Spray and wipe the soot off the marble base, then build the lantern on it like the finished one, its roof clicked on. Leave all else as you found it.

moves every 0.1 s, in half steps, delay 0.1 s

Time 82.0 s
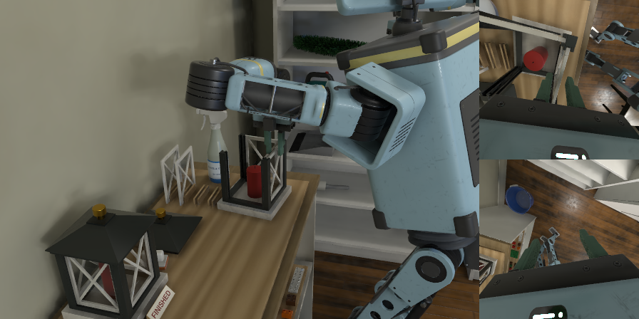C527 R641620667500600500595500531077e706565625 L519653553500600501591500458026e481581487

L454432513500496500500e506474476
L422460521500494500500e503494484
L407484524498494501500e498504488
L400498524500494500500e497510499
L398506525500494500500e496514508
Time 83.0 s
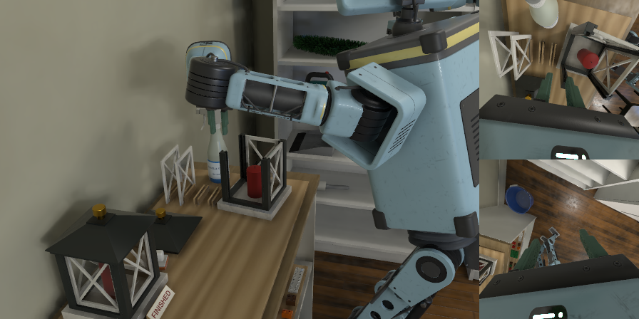C527 R641620667500600500595500531077e706565625 L474643564501600500594499467026e481582489

L410538523500494500500
L415536523501494502500e502522546
L432528519
L454518513501498502500
L477512507
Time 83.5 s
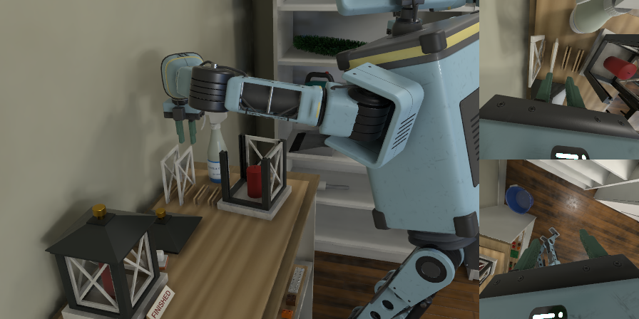C527 R641620667500600500595500531077e706565625 L452652570502600500596498471026e481588500

hold
hold
hold
L500518500501498502500
L501536497
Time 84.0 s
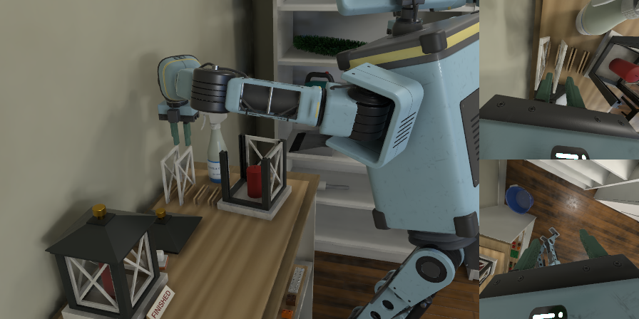C527 R641620667500600500595500531077e706565625 L450653570501600500596499471026e481589501

L501550497501500502500
L502552499
L502548499
L500538500e500512506
L499520503
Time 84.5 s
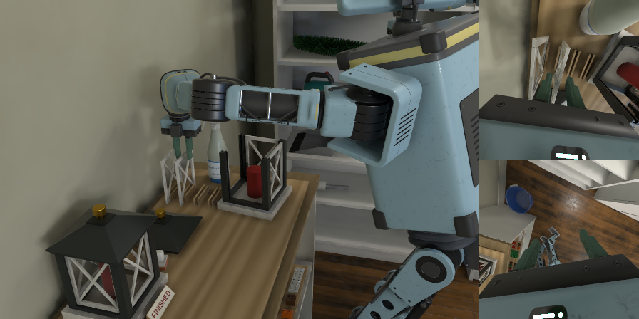C527 R641620667500600500595500531077e706565625 L451666570500600501596500472026e481595501

hold
hold
L502500499500500500474
hold
hold
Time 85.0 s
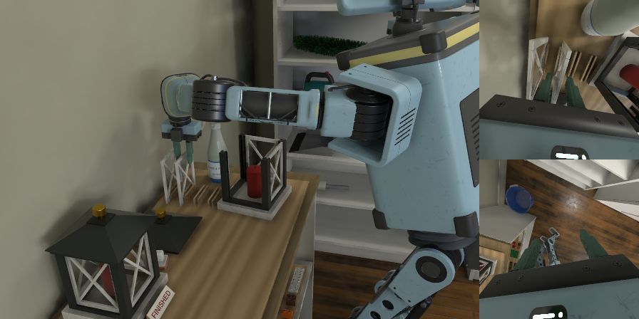C527 R641620667500600500595500531077e706565625 L451667570500600501596500472019e481595501

hold
hold
hold
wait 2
L500482500
L500458500
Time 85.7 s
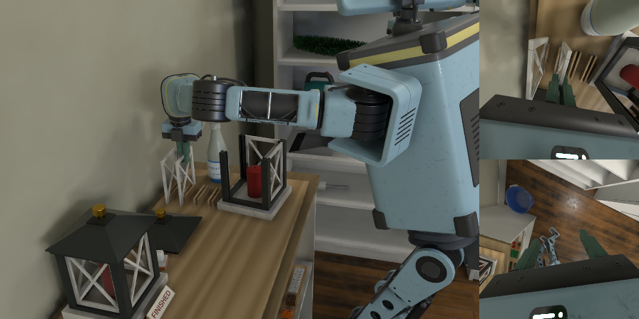C527 R641620667500600500595500531077e706565625 L451666570500600501596500472005e481594501

L508432499502502499500
L518416497
L528410496502504499500e502452478
L535410496502506499500e504452477
L538410494503506497500e505458474
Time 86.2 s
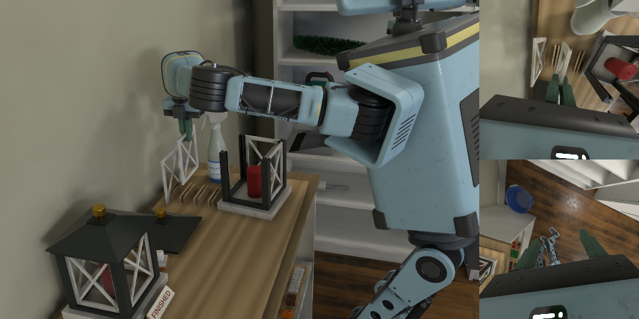C527 R641620667500600500595500531077e706565625 L456644569500600502595501469005e481584495

L539410496503506497500e507462478
L539412496504506499500e508460482
L541414495504508499500e509460484
L551420494503508497500
L565434491503506497500
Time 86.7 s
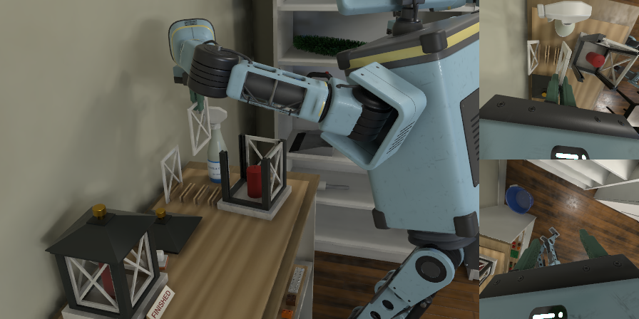C527 R641620667500600500595500531077e706565625 L468620568502600506593500462005e483573490

L577458488504506499500
L582486486504506499500
L569498489503504497500e503492480
L547500493501502497500
L523500498
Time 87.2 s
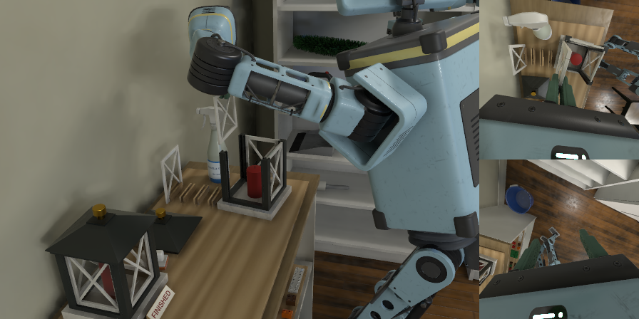C527 R641620667500600500595500531077e706565625 L487615564503600509591501458005e484570484

hold
hold
hold
L501516502500502500500
L500530504
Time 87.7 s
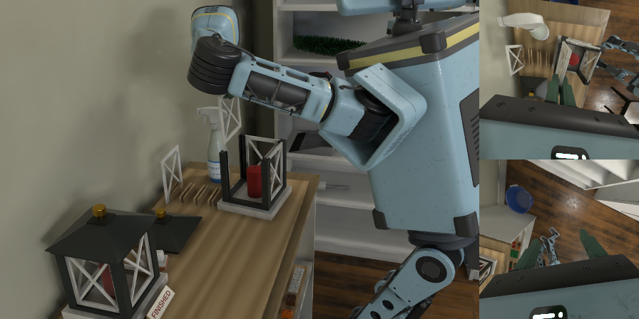C527 R641620667500600500595500531077e706565625 L488616565504600509591500458005e484570484

L499530503
L498520501
L499512496
L498506494498500501500
L500506500494500502500
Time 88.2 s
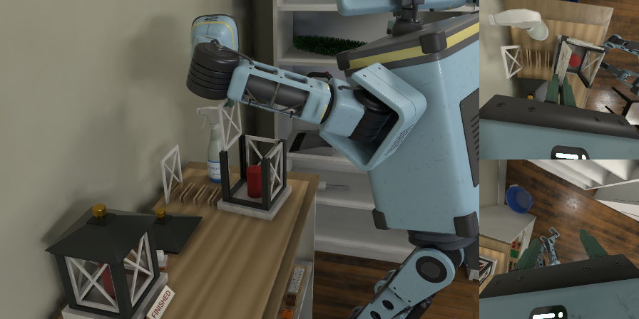C527 R641620667500600500595500531077e706565625 L487621565504600508591500458005e483573484

L503510507489500504500
L504518511488500507500
L504522509491500505500
L501516504
L501506502498500501500
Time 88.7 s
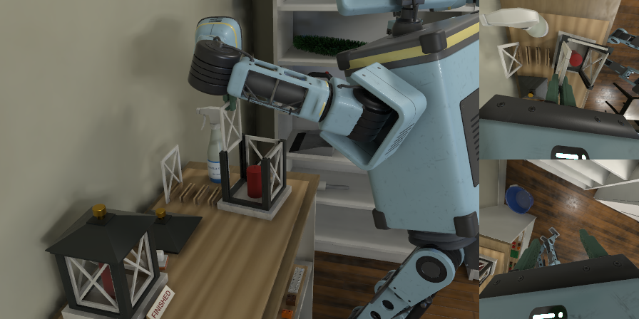C527 R641620667500600500595500531077e706565625 L488625567501600501591500458005e483573490

hold
hold
L500520500e499502498
L500544500e496512501
L500568500e492526501
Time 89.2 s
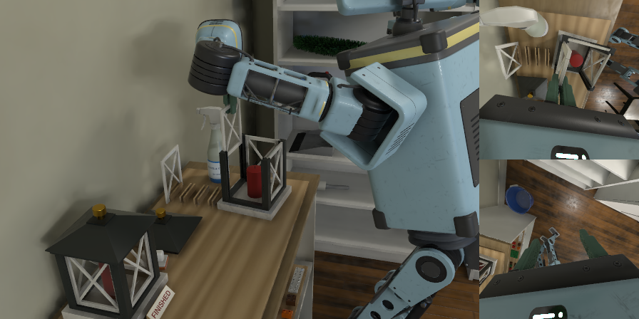C527 R641620667500600500595500531077e706565625 L489630567500600500591500458005e483574490

L500582500e490534502
L500586500e491536504
L500582500e493534509
L498574501e494530507
L498562501
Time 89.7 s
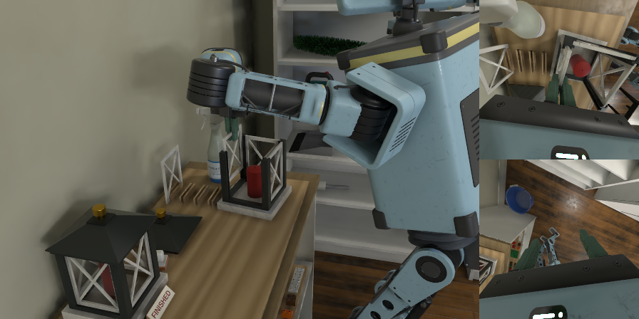C527 R641620667500600500595500531077e706565625 L489653567500600500591500458005e481583492

L498544501
L498528501
L498514501
hold
hold
